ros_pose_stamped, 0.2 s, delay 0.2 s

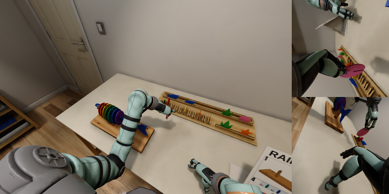R 320 -57 823, 0 0 -100, 64 77 0, 81, tips 13 -11 103, 18 88 105, 3 89 106. L 512 155 926, 67 -7 -74, 5 100 -5, 1, tips 12 -32 105, 18 -44 106, 3 -46 105. Base. Head 30 37. Camera 123 42 1395, 62 40 -67, 50 -87 -5
right_pose: {position: {x: 0.3199, y: -0.0570, z: 0.8233}, orientation: {x: 0.339, y: 0.941, z: 0.000, w: 0.001}}
right_gripper: {position: 0.0806}
right_thumb: {thumb_x: 0.0127, thumb_y: -0.0107, thumb_z: 0.1032}
right_index: {index_x: 0.0179, index_y: 0.0881, index_z: 0.1046}
right_middle: {middle_x: 0.0030, middle_y: 0.0892, middle_z: 0.1057}
left_pose: {position: {x: 0.5118, y: 0.1549, z: 0.9265}, orientation: {x: 0.017, y: 0.933, z: -0.031, w: 0.357}}
left_gripper: {position: 0.0007}
left_thumb: {thumb_x: 0.0122, thumb_y: -0.0315, thumb_z: 0.1051}
left_index: {index_x: 0.0182, index_y: -0.0435, index_z: 0.1059}
left_middle: {middle_x: 0.0030, middle_y: -0.0462, middle_z: 0.1047}
base: {forward: 0.0000, left: 0.0000, turn_left: 0.000}
head: {pan: 0.523, tilt: 0.647}

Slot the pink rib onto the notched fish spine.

right_pose: {position: {x: 0.3200, y: -0.0569, z: 0.8232}, orientation: {x: 0.339, y: 0.941, z: 0.000, w: 0.001}}
right_thumb: {thumb_x: 0.0126, thumb_y: -0.0106, thumb_z: 0.1027}
right_index: {index_x: 0.0179, index_y: 0.0891, index_z: 0.1045}
right_middle: {middle_x: 0.0031, middle_y: 0.0885, middle_z: 0.1056}
left_pose: {position: {x: 0.5013, y: 0.1704, z: 0.9315}, orientation: {x: 0.014, y: 0.933, z: -0.029, w: 0.357}}
left_gripper: {position: 0.0001}
left_thumb: {thumb_x: 0.0138, thumb_y: -0.0384, thumb_z: 0.1032}
left_index: {index_x: 0.0181, index_y: -0.0433, index_z: 0.1047}
left_middle: {middle_x: 0.0031, middle_y: -0.0444, middle_z: 0.1039}
base: {forward: -0.0001, left: 0.0001, turn_left: 0.000}
